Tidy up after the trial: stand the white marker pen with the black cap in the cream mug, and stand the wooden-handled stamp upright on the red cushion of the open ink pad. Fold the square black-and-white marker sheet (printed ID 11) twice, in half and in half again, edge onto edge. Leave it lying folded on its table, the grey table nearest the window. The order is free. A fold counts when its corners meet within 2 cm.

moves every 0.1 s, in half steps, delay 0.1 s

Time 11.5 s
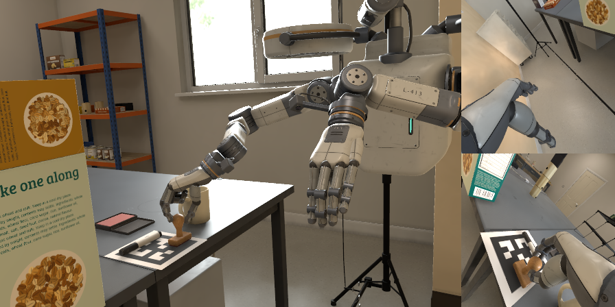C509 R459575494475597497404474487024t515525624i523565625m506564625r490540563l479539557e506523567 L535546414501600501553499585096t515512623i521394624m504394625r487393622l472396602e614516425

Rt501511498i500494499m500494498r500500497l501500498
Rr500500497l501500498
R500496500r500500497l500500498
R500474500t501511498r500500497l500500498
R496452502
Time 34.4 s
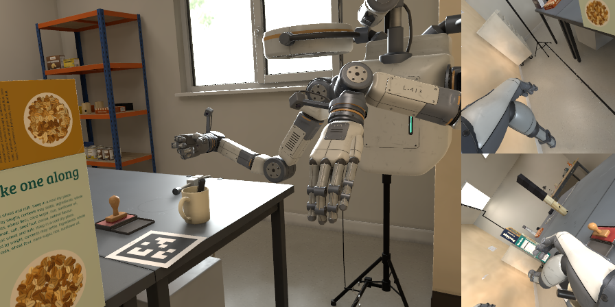C509 R466532538522491403402499478030t515524624i524569626m507569626r490540566l479539560e531558554 L535544414501600501553499585096t515512623i521394624m504394625r487393622l472396602e614513425

hold
L500500500
hold
hold
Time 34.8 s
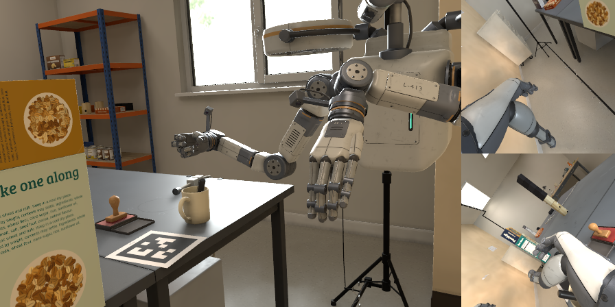C509 R466531538522491403403499478030t515524624i524569626m507569626r490540566l479539560e531557554 L535544414501600501553499585096t515512623i521394624m504394625r487393622l472396602e614513425

hold
Rt500496501i500505501m500503500r500500501
Rt500485502i499517502m499512501r500498512l500499504
Rt500473501i498529500m499521502r498512541l500501525
Rt500470498i497529498m498527501r495539553l497524546
Rt500478496i498517497m498526498r497565541l492558540
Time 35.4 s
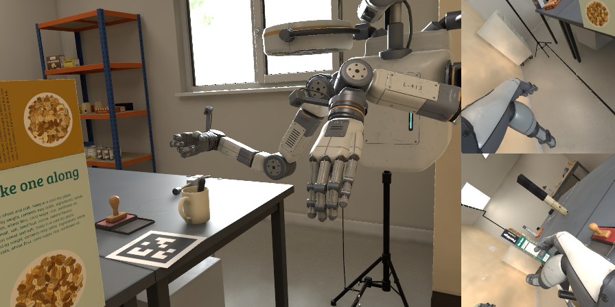C509 R466531538522491403403499478069t515504627i523592627m506585627r489542594l480536575e531557554 L535544414501600501553499585096t515512623i521394624m504394625r487393622l472396602e614513425

Ri499509498r500549518l492563517
Rr502525501
Rr501512498l500513495
Rm500501500l501505497
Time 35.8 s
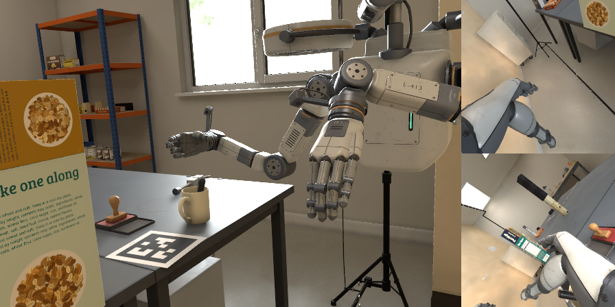C509 R466531538522491403403499478096t515489623i521606624m504606625r488599623l471601604e531557554 L535544414501600501553499585096t515512623i521394624m504394625r487393622l472396602e614513425

hold
R498500492506502499500r500502499
R496502480516506496500
R495502469524508494500
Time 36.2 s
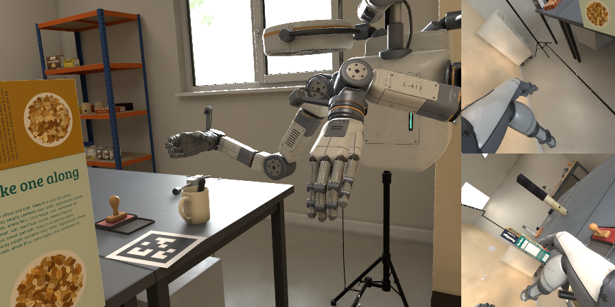C509 R465531537521494402402500479096t515488623i521606624m504606625r488606622l472604602e532558554 L535544414501600501553499585096t515512623i521394624m504394625r487393622l472396602e614513425

R491500462530510493500
R488500456535510493500
R488502456535510493500
R488502456533512494500
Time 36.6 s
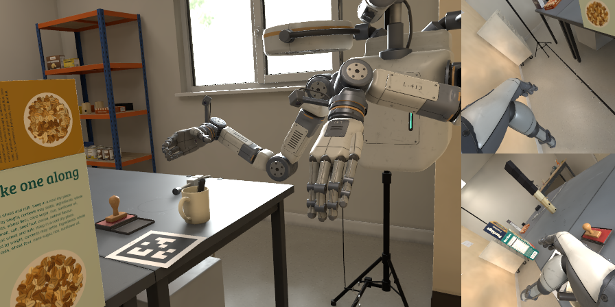C509 R463533528514517402401509487096t515488623i521606624m504606625r488607621l472604602e533558555 L535544414501600501553499585096t515512623i521394624m504394625r487393622l472396602e614513425

R490502455533512494500
R490502455533512494500
R490504455536512495500
R490508455535510493500
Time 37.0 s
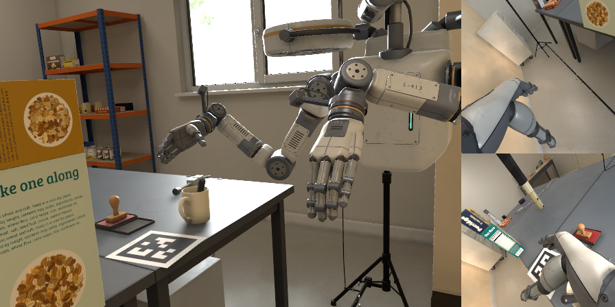C509 R460534518507541409401516499096t515488623i521606624m504606625r488607621l472604602e531556558 L535544414501600501553499585096t515512623i521394624m504394625r487393622l472396602e614513425

R488510456535510493500
R489514458533512494500
R489516458533512494500t500506502i500495501m500496500r500496500l500498501
R490520455535510493500t500518502i500484501m500487500r500488500l500492504
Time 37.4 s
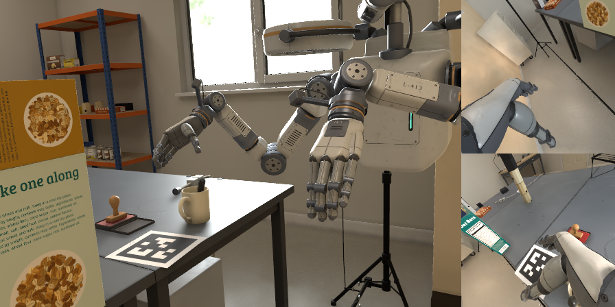C509 R458538509503563422403519512096t515488623i521606624m504606625r488607621l472604602e525551560 L535544414501600501553499585096t515512623i521394624m504394625r487393622l472396602e614513425

R489524458535510493500r500488500l500492504
R490528460533512494500i500488500m500488500r500488500
R490532460533512494500t500502499m500490500r500490500l500491504
R490538460533510494500t500503499i500496500m500495500r500495500l500492503e460468476
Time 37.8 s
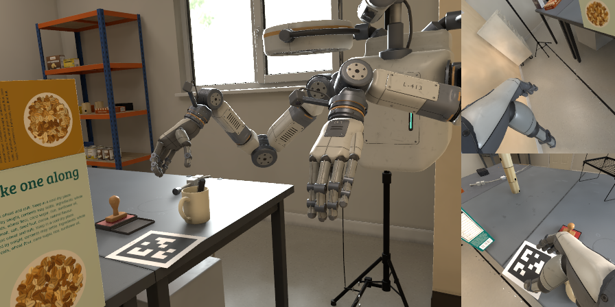C509 R456544500501581441405519525069t515506625i521589625m504592625r488592621l472596606e516543559 L535544414501600501553499585096t515512623i521394624m504394625r487393622l472396602e614513425

R488544461535510493500t500501500i500499500m500499500r500496500
R489546463535512493500t500507500i500497500m500501500
R492550463532512492500t500501500i500499500m500498500
R491554462532510492500t500504500i500498500m500498500
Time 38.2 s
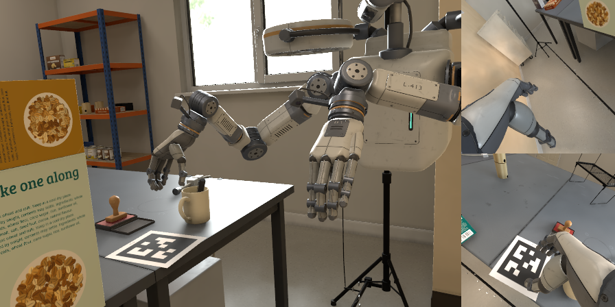C509 R454554493501594465409516538062t515510624i521585625m504589625r488587621l472588609e508537550 L535544414501600501553499585096t515512623i521394624m504394625r487393622l472396602e614513425

R489554463535510493500t500498500i500501500m500497500
R485558467533510494500
R482566474529508494500
R480562488520506496500
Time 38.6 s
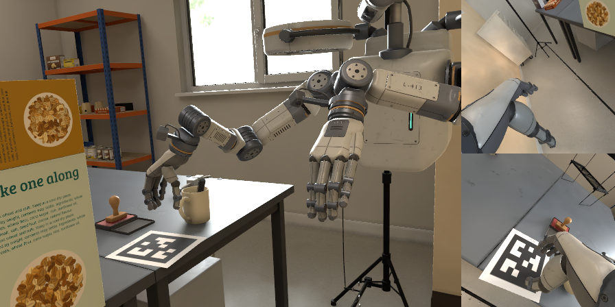C509 R451567486505599489413509548061t515509624i521586625m504586625r488586621l472588609e505536534 L535544414501600501553499585096t515512623i521394624m504394625r487393622l472396602e614513425

R479548502
R484528508i500499500
hold
hold
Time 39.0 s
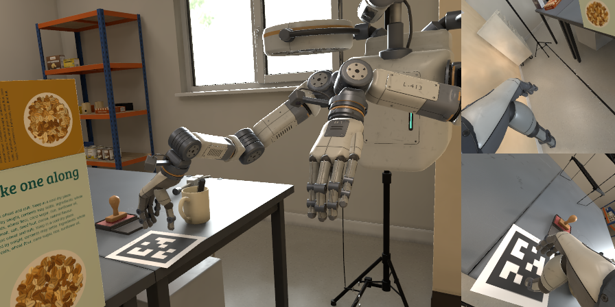C509 R447576486506600495414507550062t515509624i521586625m504585625r488586621l472588609e506537532 L535544414501600501553499585096t515512623i521394624m504394625r487393622l472396602e614513425

hold
R485518510500492500500t500497500i500503500m500503500r500502500l500502500
R472536519500486500500
R475542517500488500500m500502500
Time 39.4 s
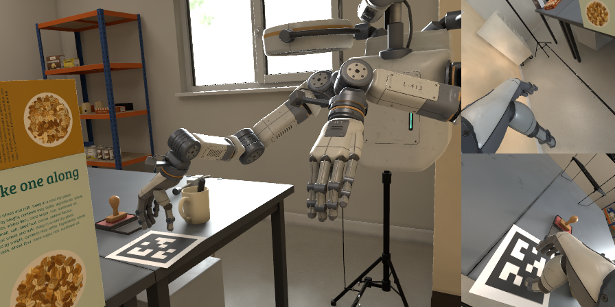C509 R445578488506600496412507547064t515507624i521586625m504587625r488587622l472590609e506537534 L535544414501600501553499585096t515512623i521394624m504394625r487393622l472396602e614513425

R484536508500492500500
R493522504
hold
hold
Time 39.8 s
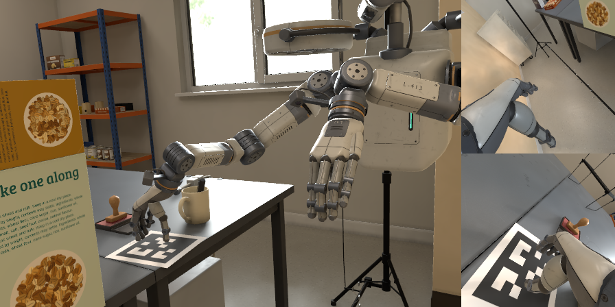C509 R442585490506600496410507542067t515506624i521588625m504588625r488588621l472590609e506538534 L535544414501600501553499585096t515512623i521394624m504394625r487393622l472396602e614513425

hold
hold
R500504500
R500508500
R500510500
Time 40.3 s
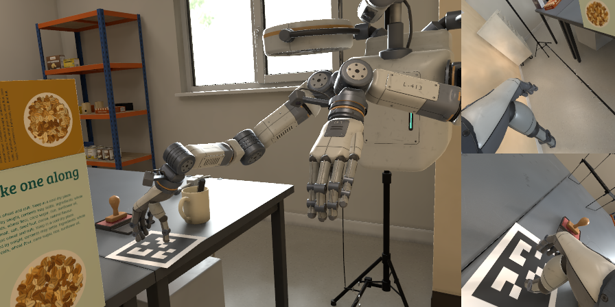C509 R442585490506600496410507542067t515506624i521588625m504588625r488588621l472590609e506538534 L535544414501600501553499585096t515512623i521394624m504394625r487393622l472396602e614513425

R500510500
R500508500
R500508500
R500510500
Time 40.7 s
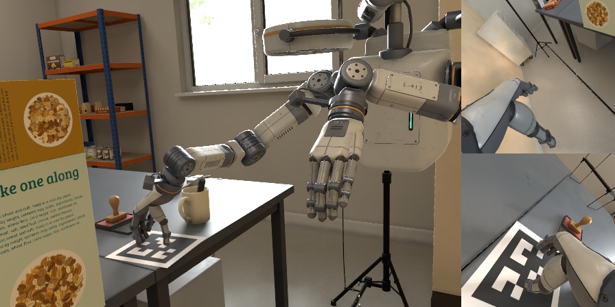C509 R442587490506600496410507542067t515506624i521588625m504588625r488588621l472590609e507539534 L535544414501600501553499585096t515512623i521394624m504394625r487393622l472396602e614513425

R500500500
hold
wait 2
R500500500
hold
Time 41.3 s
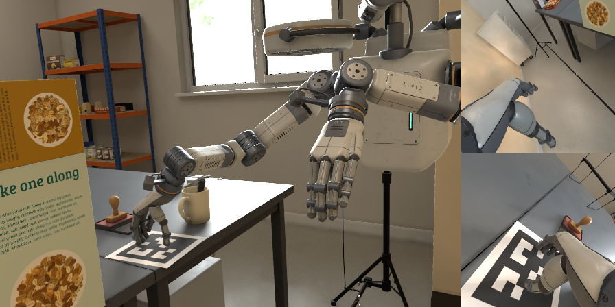C509 R442587490506600496410507542067t515506624i521588625m504588625r488588621l472590609e507539534 L535544414501600501553499585096t515512623i521394624m504394625r487393622l472396602e614513425

Rm500501501
R502508499503500505500
R504518498506500511500
R504520498505500509500
R504516498
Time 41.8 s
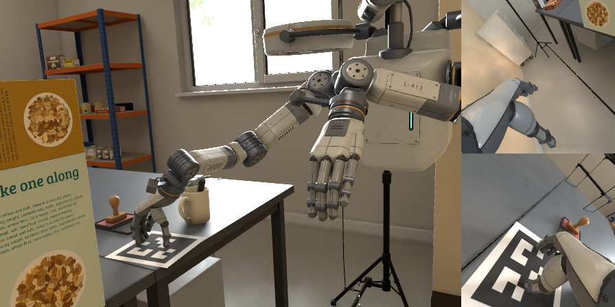C509 R442588490499600499410500543067t514505624i521588625m504587625r488588621l472590609e508540534 L536543414501600501553499585096t515512623i521394624m504394625r487393622l472396602e614513425

R508514494499502498500
R515512490499504498500
R523512483499508498500
R529512478500512496500t502499500
